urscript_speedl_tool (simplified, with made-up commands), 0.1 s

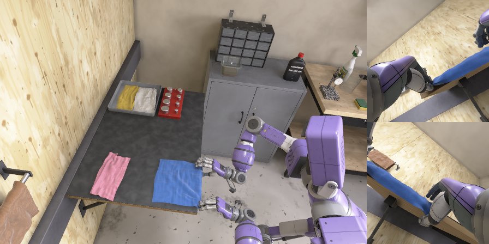R 179 1085 795, -95 31 9, -31 -95 3, 58, tips 15 10 124, 21 83 125, 4 83 125, -12 83 122. L 181 1077 595, -94 31 10, 31 95 -3, 0, tips 15 -38 126, 22 -50 125, 4 -52 126, -12 -47 122. Base. Camera 1980, 6 69 72, 100 -9 0

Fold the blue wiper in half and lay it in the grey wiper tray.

right: speedl(in_tool([0.002, 0.023, -0.009, 0.00, 0.00, 0.00]), a=5)
right: rq_move(101)
right: set_thumb([0.000, 0.000, 0.000])
right: set_index([0.000, 0.000, 0.000])
right: set_middle([0.000, 0.000, 0.000])
right: set_ring([0.000, 0.000, 0.000])
left: speedl(in_tool([0.000, 0.000, 0.000, 0.00, 0.00, 0.00]), a=5)
left: rq_move(255)
left: set_thumb([0.000, 0.000, 0.000])
left: set_index([0.000, 0.000, 0.000])
left: set_middle([0.000, 0.000, 0.000])
left: set_ring([0.000, 0.000, 0.000])
set_base([0.000, 0.000, 0.00])
